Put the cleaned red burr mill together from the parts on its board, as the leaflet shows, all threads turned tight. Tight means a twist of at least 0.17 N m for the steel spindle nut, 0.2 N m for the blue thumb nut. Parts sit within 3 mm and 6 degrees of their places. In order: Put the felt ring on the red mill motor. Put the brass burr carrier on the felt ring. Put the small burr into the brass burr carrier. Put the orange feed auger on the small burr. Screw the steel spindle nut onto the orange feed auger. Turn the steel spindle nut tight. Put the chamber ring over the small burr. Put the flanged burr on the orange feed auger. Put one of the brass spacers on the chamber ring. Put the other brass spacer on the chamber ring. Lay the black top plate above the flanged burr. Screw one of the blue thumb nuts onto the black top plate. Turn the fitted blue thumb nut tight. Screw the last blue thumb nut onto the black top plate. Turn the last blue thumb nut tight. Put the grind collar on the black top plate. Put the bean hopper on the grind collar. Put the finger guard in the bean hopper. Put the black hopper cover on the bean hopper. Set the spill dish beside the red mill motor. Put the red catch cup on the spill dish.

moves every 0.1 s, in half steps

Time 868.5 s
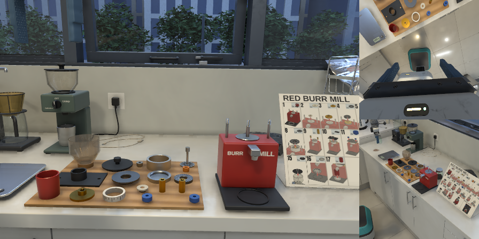C512 R444493364500600499593500464110e406423282

hold
B502500497
B506500489
B511500476
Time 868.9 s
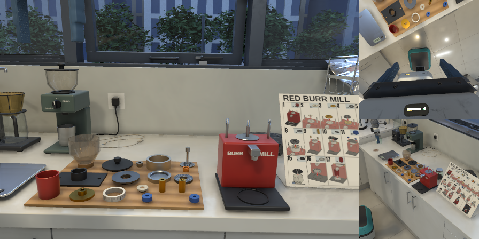C512 R445493366500600500593500463110e406423283

B516499460
R503500500 B521499446
B525498431
R503500500 B530497419
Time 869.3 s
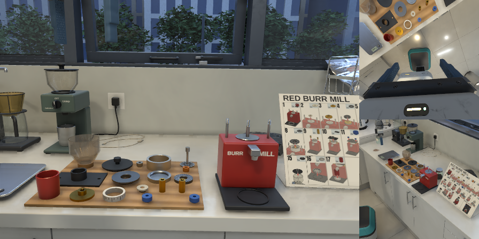C512 R461493368500600500588500452110e412423290

B533497409
R502502499 B535496400
B538494393
R504500499500502500500 B540492392
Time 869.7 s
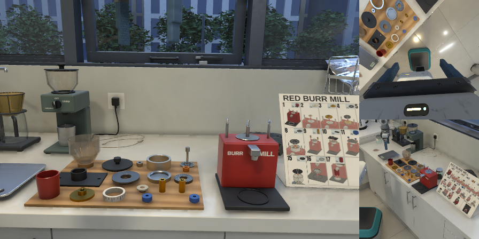C512 R491493366500600500575500434110e424423300

B537495394
B536493397
B539487417
R522508498 B533491431
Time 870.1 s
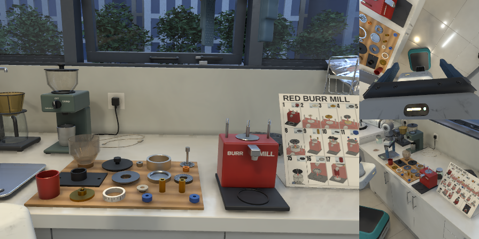C512 R525494352498600500553500415110e440423308

B526493441
R480490503500498497500 B524487464
B519485470
B514487473
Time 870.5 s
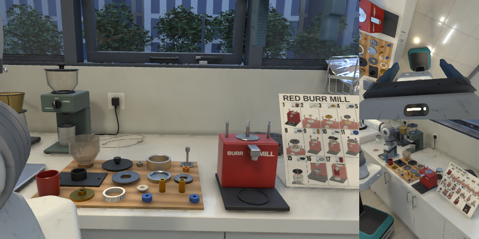C512 R538493344499600500540500408110e451423312

B510485485
R501500502 B503484498
hold
hold
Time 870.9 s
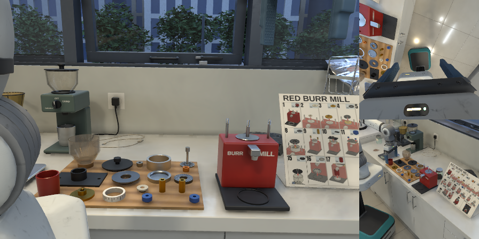C512 R540493344500600500538500408110e454423313

R499500498
hold
hold
R488516520500500500460 B500500500
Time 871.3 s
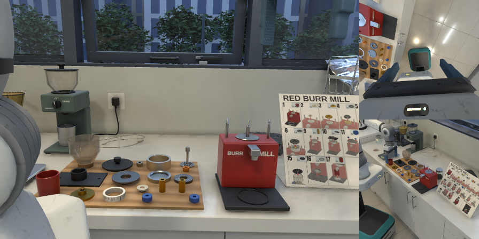C512 R540493344500600500538500408110e454423313

R478536543500500500460
R471552564500500500460
R460558568500500500460
R456564571500498500460
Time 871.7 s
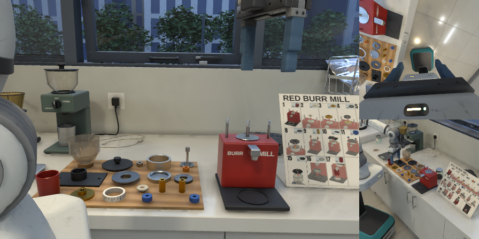C512 R533505357500600499539499408081e455423315

R459570574501498502460
R456572571503500500467
R456572566
R455572562
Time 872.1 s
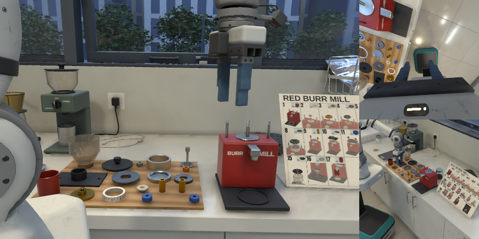C512 R523520372500600499539499408045e458423319

R455576562500498500500
R453578560
R454578557
R451580551
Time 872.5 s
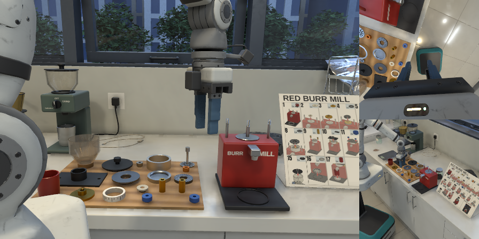C512 R513537385500600499540499408043e463425327

R452582549503498500500
R449584546
R448584544
R444580545
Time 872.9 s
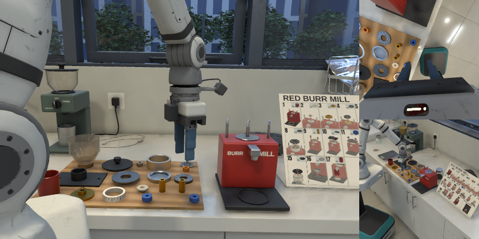C512 R502555395500600499541499409043e468429340

R439576546
R433566551
R427556556
R422546560501498502500
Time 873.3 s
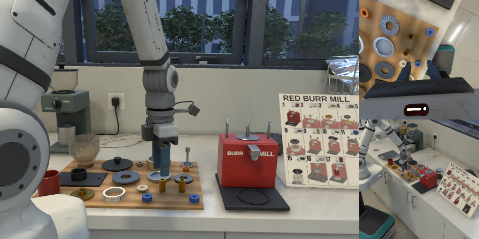C512 R487569406500600499541499409043e467435355

R424538558
R436528548
R450518537
R472510520
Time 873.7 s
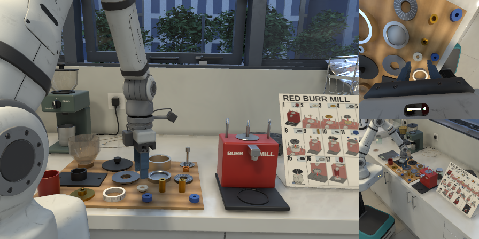C512 R475575415500600499542499409043e463439365

hold
hold
hold
hold
hold
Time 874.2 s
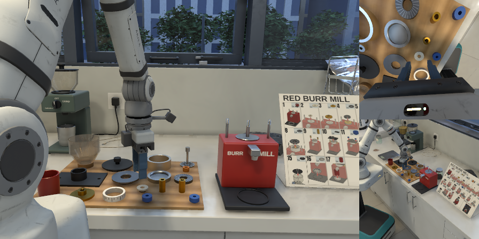C512 R475575416500600500541500409043e462440366

R504516502
R508532504502500499500
R508540504
R506538501
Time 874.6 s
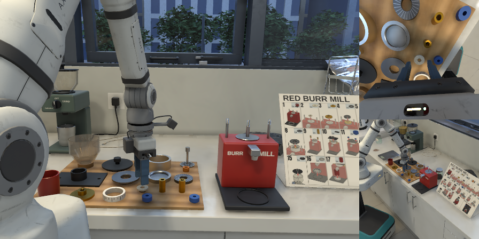C512 R476581416500600500541500409043e464443370

R503530500
R500520500
R499510498
hold
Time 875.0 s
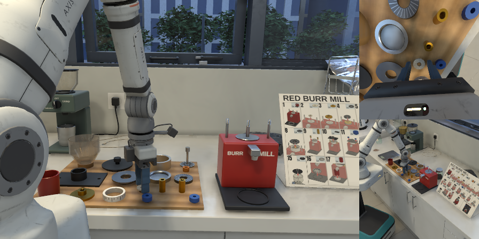C512 R476585416500600500541500409043e465446373

hold
R500500500500500500480
hold
hold
R500498500
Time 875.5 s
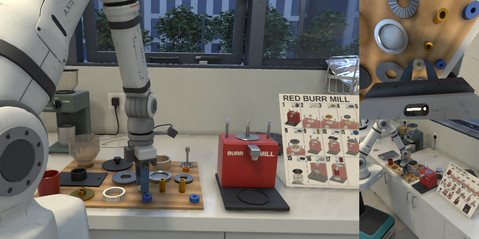C512 R476585416500600500541500409030e465446373

hold
hold
R500498500
R500488500
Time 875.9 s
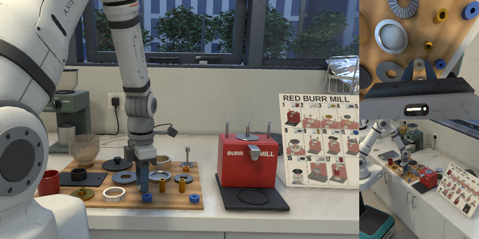C512 R476585416500600500541500409029e465445373

R500476500
R500468500
R500464500
R500476500
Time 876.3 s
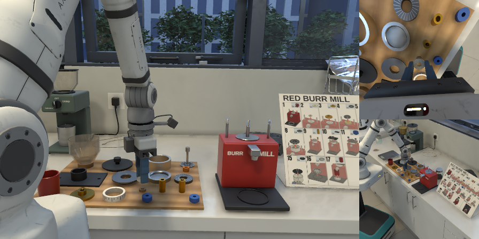C512 R476578416500600500541500409029e464442369

hold
R500500500
hold
R502494499
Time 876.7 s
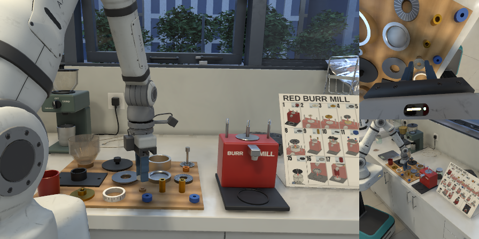C512 R476578416500600500541500409029e463441368

R508472501
R518444503
R525418506
R532404508
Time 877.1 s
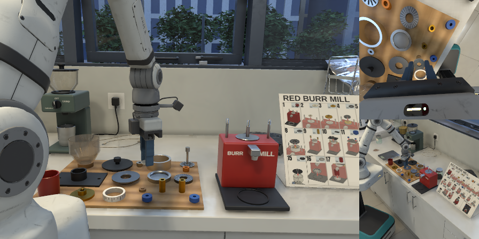C512 R480564417500600501541500409029e463437360

R542400508501500502500
R553406509
R572426514
R589446519
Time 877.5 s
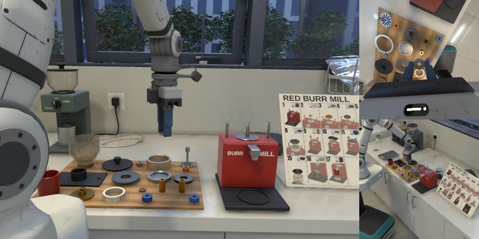C512 R494546419499600501541502409029e464432351

R597460520500500500500
R602468519
R603472520
R603472520500500500500
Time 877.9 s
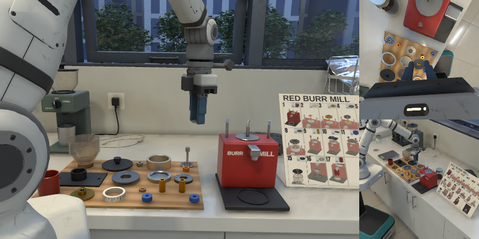C512 R516539424498600501542502409029e473435353

R605472519
R605472519
R603480520503500500500
R600490520
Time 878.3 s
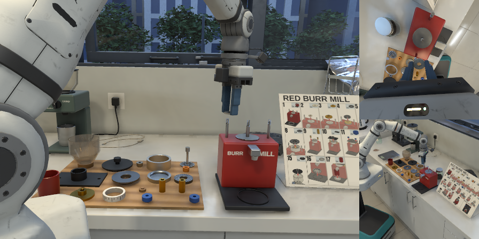C512 R538533428497600502541503409029e484442358

R585500517
R563506511
R533506507
hold
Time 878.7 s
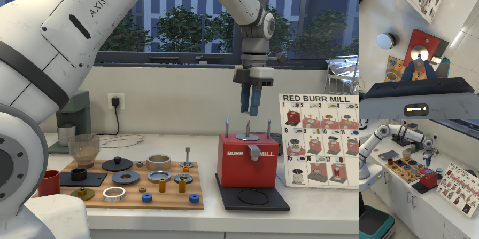C512 R550534430498600503542503409029e493449362

hold
hold
R500520500
R501542502
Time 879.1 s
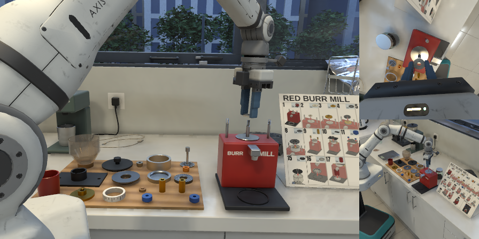C512 R550537430498600503542503409029e493449363

R501544502
R500534500
R499532498502500499500
R500536500
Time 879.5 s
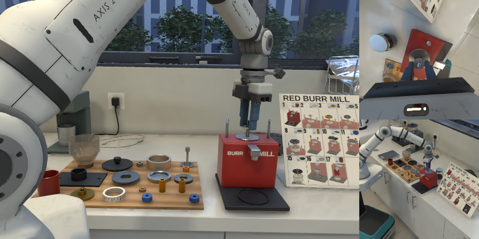C512 R550546430498600503542504409029e495451364

R500536500
R500530500
R499518498
hold
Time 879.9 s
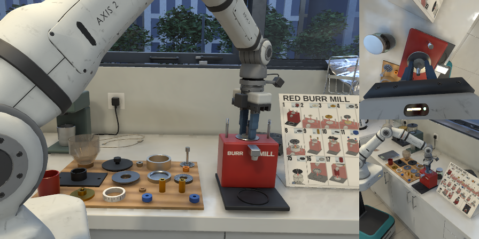C512 R550551430498600503542504409029e496453366

R500502500
hold
R500502500500500500511
hold
hold
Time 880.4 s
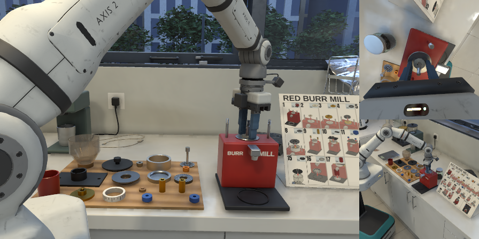C512 R550551431498600503542503409040e496453366

hold
hold
hold
R500474497
R500444497
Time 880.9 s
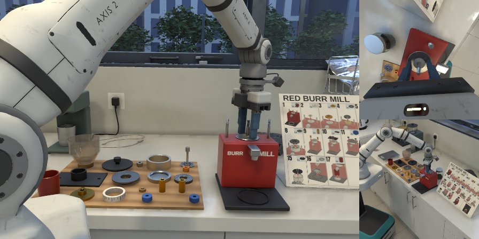C512 R550549431498600503542503409040e495452365

R497420500
R489418499500500500493
R455440492
R419468482
